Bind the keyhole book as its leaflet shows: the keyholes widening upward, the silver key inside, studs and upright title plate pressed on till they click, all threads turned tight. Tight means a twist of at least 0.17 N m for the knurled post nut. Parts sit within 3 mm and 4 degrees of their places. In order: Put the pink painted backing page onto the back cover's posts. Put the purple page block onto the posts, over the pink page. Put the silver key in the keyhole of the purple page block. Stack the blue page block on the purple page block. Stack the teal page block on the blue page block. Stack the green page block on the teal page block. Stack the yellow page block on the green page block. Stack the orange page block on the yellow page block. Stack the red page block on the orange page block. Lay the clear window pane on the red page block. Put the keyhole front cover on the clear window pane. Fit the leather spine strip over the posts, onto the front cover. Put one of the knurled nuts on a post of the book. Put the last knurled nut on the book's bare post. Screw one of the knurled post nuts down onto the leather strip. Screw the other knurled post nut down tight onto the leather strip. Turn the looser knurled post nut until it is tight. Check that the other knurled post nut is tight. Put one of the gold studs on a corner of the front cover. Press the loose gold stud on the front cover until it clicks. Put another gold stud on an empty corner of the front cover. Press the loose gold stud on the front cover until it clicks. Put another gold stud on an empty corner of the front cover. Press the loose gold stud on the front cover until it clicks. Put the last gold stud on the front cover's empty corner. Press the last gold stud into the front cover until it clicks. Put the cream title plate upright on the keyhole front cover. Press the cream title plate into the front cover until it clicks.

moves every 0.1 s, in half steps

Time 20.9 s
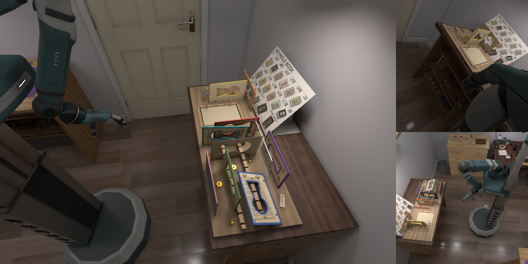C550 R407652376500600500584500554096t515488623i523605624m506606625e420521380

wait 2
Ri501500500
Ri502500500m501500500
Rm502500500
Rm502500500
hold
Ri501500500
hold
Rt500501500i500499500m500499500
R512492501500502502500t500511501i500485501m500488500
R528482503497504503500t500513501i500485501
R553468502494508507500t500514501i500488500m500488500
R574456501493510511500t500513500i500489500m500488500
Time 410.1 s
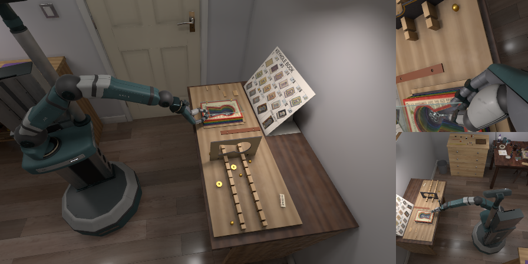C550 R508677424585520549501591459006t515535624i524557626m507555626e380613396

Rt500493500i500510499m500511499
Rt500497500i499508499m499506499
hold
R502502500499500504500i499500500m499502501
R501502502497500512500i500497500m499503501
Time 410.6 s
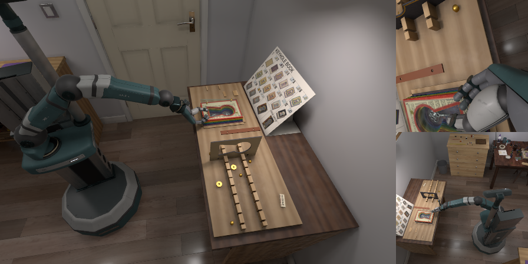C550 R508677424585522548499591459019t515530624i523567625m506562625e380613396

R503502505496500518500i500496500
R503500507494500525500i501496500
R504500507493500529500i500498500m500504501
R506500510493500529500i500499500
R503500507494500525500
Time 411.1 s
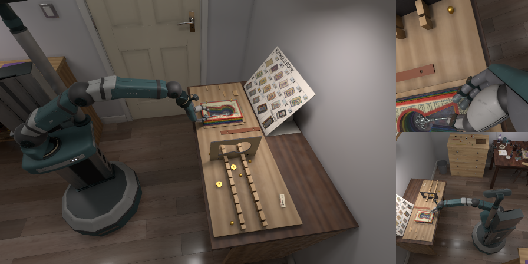C550 R509678425576545547478586454018t515530624i524564625m506563625e386623398

R496500501496500518500
R487498495497500512500
R476496488m501502501
R473494483500502500500m501500500
R472494481m500498499
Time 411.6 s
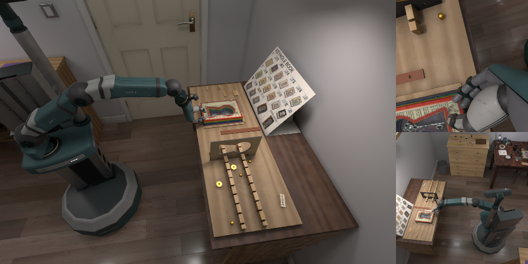C550 R504678423573550546472584453019t515530624i524564625m507565626e386622398

R478496487i500499500
R489498493
hold
R500500500
hold
Ri500501500
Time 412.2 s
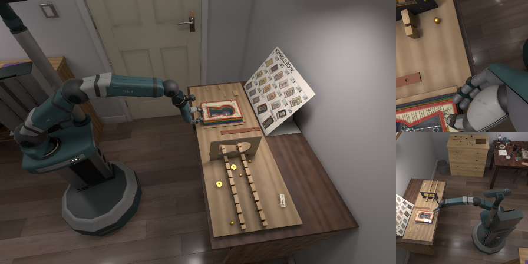C550 R502677421573551546472584453018t515530624i524563625m506564625e383618397

R500496500t500499500i500502500m500501500
R502478500
R502460500498498500500
R498460501495488497500
R493472503489478493500
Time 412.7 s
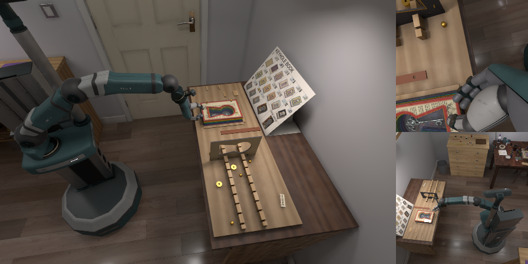C550 R501671422571551549476583449021t515529624i524565625m506565625e382617396

R489482502488470491500
R489486502486468490500
R487490501484468490500
R487492501484466490500
R487490501482466490500
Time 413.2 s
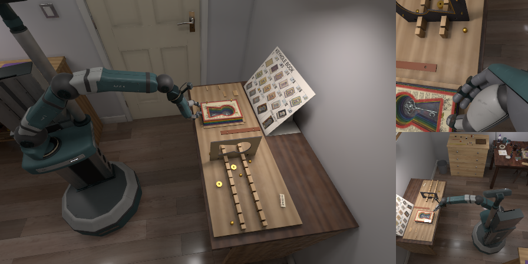C550 R498668423559553561501575434021t515529624i524565625m506565625e378611395

R489490502482468490500
R489490502482468490500
R489492504482468490500
R489490504482468490500
R489490504482468490500
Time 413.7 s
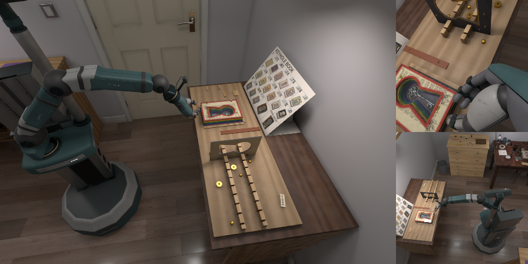C550 R495666424545559567529562427021t515529624i524565625m506565625e374606394

R487490503482470490500
R489490504482470490500
R489490504480470489500
R489490504480468491500
R489490504480470491500
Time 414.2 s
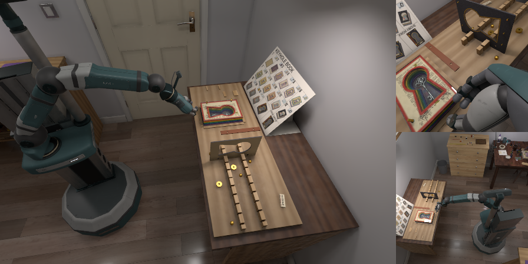C550 R491663425531568567555544429021t515529624i524565625m506565625e371603393

R488490505480470489500
R488490505478470489500
R486490505478470489500
R488490505478470489500
R488488505478470489500
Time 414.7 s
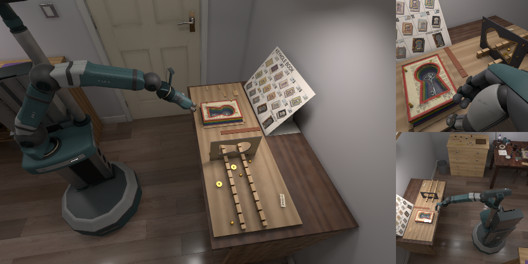C550 R488661425521578559577524441021t515529624i524565625m506565625e367600393

R488490505478472491500
R486492505478472491500
R486490507478472489500
R486488507478472489500
R488490507476472488500
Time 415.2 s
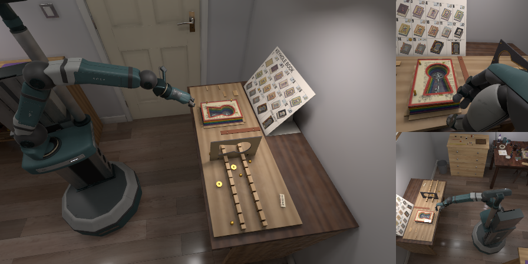C550 R484659426515587547592505461021t515529624i524565625m506565625e364597393

R488490507476472488500
R486492507476472488500
R486490507476472488500
R486490507476474488500
R486492505476474488500
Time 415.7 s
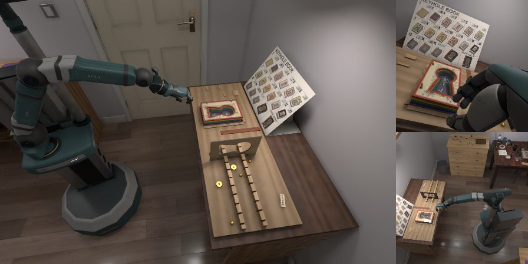C550 R481657427516594530598488486021t515529624i524565625m506565625e360595393

R486492505476474490500
R486490507474474488500
R486490509474474488500
R484492506474474488500
R486492507474474488500
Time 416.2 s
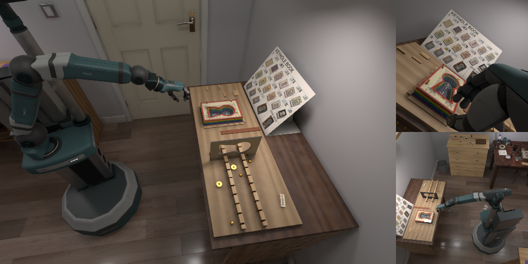C550 R477655428522597512596477515021t515529624i524565625m506565625e356592393

R486492507474476488500
R484494506474476488500
R484492506474476488500
R484492506474476488500
R485492505475476486500
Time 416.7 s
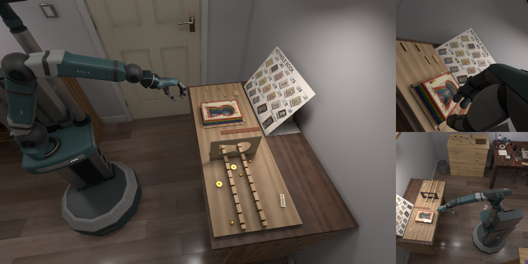C550 R474653429532594495586473542021t515529624i524565625m506565625e351590393

R485494505475476486500
R485494505473476485500
R485494505473476485500
R483494504473478485500
R484494506473478485500
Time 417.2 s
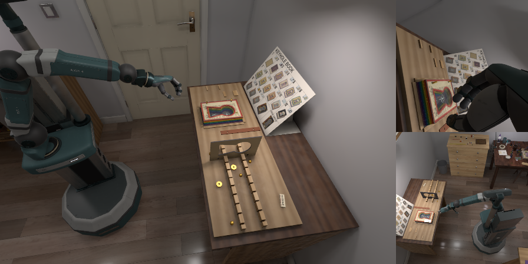C550 R470651429548586481571475566021t515529624i524565625m506565625e346587393

R484494506472478487500
R485496505473478485500
R483494502473480485500
R483494502473480485500
R485494503473480485500
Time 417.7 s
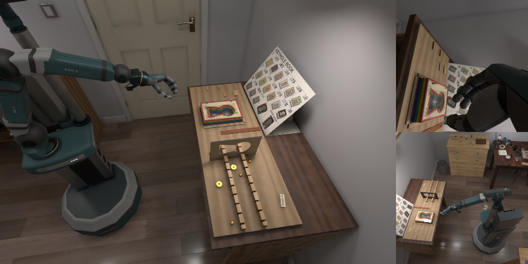C550 R467649430564572472553486584021t515529624i524565625m506565625e341585392

R485496503473480485500
R485496503475482486500
R487496501480486487500
R492498500486490490500
R496500501
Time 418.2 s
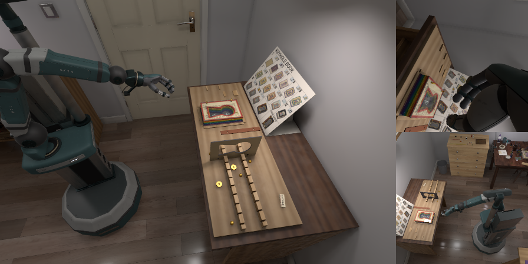C550 R464648430575558469540497592021t515529624i524565625m506565625e338584391

hold
R500498500500500500500
hold
R500500500 B500500501
B500500511
B500500529
R500500502 B500500545
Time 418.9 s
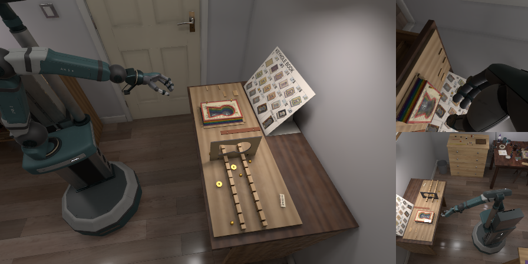C550 R463647436576558472537497593021t515529624i524565625m506565625e338584392

R500500502 B500500552
B500500548
B500500535
hold
R500500498 B504500502
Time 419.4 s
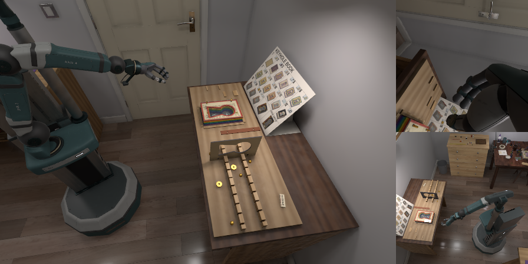C550 R456648458580558483523497597021t515529624i524565625m506565625e338584397

B510500498
B517500499
B524500499
B531500499
B538500499
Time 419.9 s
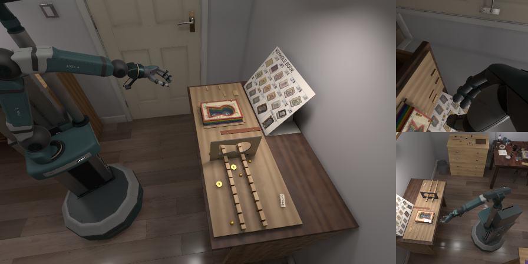C550 R462648449580558482524497597021t515529624i524565625m506565625e344584388

B544500500
B549500500
B553500500
B558500499
B562500499
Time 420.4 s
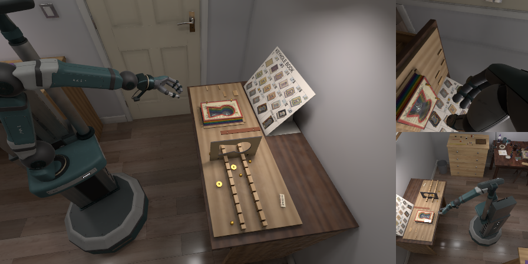C550 R477648426580558482524497597021t515529624i524565625m506565625e359584366

B567500499
B569500499
B571500499
B572500499
B574500499
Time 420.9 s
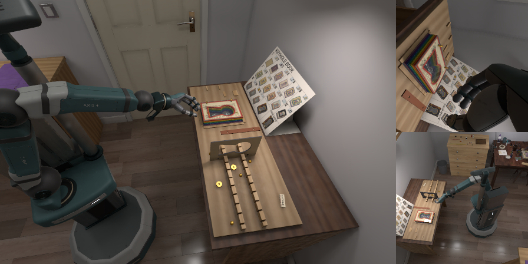C550 R498648395580558482524497597021t515529624i524565625m506565625e379584335

B575500499
B574500499
B573500500
B570500500
B568500499
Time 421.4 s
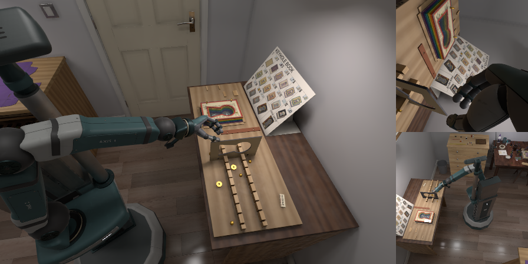C550 R520648362579558482524497597021t515529624i524565625m506565625e401584303

B565500499
B562500499
B557500499
B552500499
B548500500
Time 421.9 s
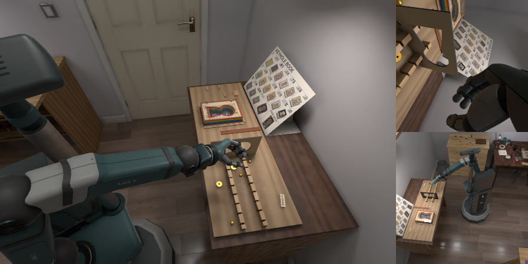C550 R538648335579558482525497597021t515529624i524565625m506565625e419584276

B542500500
B536500500
B529500500
B522500500
B516500500
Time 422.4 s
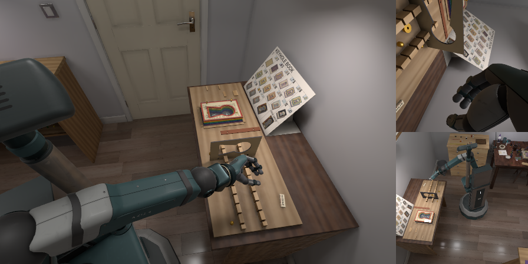C550 R548648320579558482525497597021t515529624i524565625m506565625e429584261

B509500500
B503500503
B500500514
B499500531
B499500547
